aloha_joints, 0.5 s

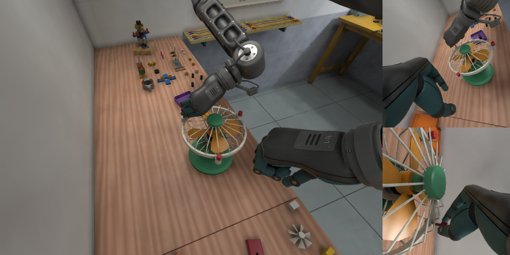R joints 62 29 -107 116 -2 -89 46, 457 -75 183, 48 -55 -68, 75 66 0, 2, tips 17 34 125, 16 57 126, 7 45 65, -10 42 58. L joints 15 74 -32 132 75 -53 -12, 386 213 269, 0 1 -100, -53 85 1, 18, tips 15 -23 125, 15 -70 125, 6 -43 74, -10 -40 66. Torso joints 484. Base. Camera 568 296 560, -21 -61 -76, -94 34 -1
[0.267, 1.288, -0.560, 2.309, 1.302, -0.925, -0.201, 0.19, 0.015, -0.023, 0.125, 0.015, -0.070, 0.125, 0.006, -0.043, 0.074, -0.010, -0.040, 0.066, 1.087, 0.511, -1.867, 2.030, -0.043, -1.555, 0.803, 0.02, 0.017, 0.034, 0.125, 0.016, 0.057, 0.126, 0.007, 0.045, 0.065, -0.010, 0.042, 0.058, 0.484, 0.000, 0.000, 0.000]

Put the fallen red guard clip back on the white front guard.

[0.268, 1.288, -0.560, 2.309, 1.302, -0.925, -0.201, 0.19, 0.015, -0.023, 0.125, 0.015, -0.070, 0.125, 0.006, -0.043, 0.073, -0.010, -0.040, 0.065, 1.067, 0.498, -1.875, 1.988, -0.062, -1.530, 0.815, 0.00, 0.018, 0.041, 0.123, 0.017, 0.050, 0.124, 0.007, 0.045, 0.065, -0.010, 0.042, 0.058, 0.484, 0.000, 0.000, 0.000]
